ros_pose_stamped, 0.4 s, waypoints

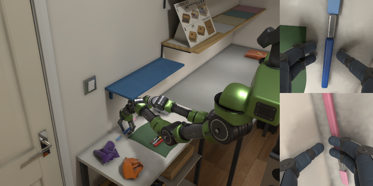R 834 -163 33, 58 -3 -82, -82 4 -58, 7, tips 0 -13 145, 12 12 146, -12 12 147. L 766 50 17, 0 0 -100, 99 13 0, 34, tips 0 26 145, 12 -25 146, -12 -25 147. Camera -189 1071 1093, 55 -67 -50, -76 -64 1
right_pose: {position: {x: 0.8339, y: -0.1626, z: 0.0325}, orientation: {x: -0.656, y: 0.692, z: -0.220, w: 0.207}}
right_gripper: {position: 0.0074}
right_thumb: {thumb_x: 0.0000, thumb_y: -0.0127, thumb_z: 0.1453}
right_index: {index_x: 0.0115, index_y: 0.0120, index_z: 0.1463}
right_middle: {middle_x: -0.0115, middle_y: 0.0116, middle_z: 0.1465}
left_pose: {position: {x: 0.7665, y: 0.0498, z: 0.0167}, orientation: {x: 0.658, y: 0.753, z: -0.001, w: 0.001}}
left_gripper: {position: 0.0336}
left_thumb: {thumb_x: 0.0000, thumb_y: 0.0259, thumb_z: 0.1450}
left_index: {index_x: 0.0115, index_y: -0.0248, index_z: 0.1465}
left_middle: {middle_x: -0.0115, middle_y: -0.0250, middle_z: 0.1466}

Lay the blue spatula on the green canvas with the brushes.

right_pose: {position: {x: 0.8342, y: -0.1628, z: 0.0299}, orientation: {x: -0.655, y: 0.693, z: -0.218, w: 0.206}}
right_thumb: {thumb_x: 0.0000, thumb_y: -0.0124, thumb_z: 0.1453}
right_index: {index_x: 0.0115, index_y: 0.0123, index_z: 0.1465}
right_middle: {middle_x: -0.0115, middle_y: 0.0117, middle_z: 0.1468}
left_pose: {position: {x: 0.7668, y: 0.0496, z: 0.0159}, orientation: {x: 0.659, y: 0.752, z: 0.006, w: 0.005}}
left_gripper: {position: 0.0248}
left_thumb: {thumb_x: 0.0000, thumb_y: 0.0224, thumb_z: 0.1450}
left_index: {index_x: 0.0115, index_y: -0.0202, index_z: 0.1465}
left_middle: {middle_x: -0.0115, middle_y: -0.0203, middle_z: 0.1466}
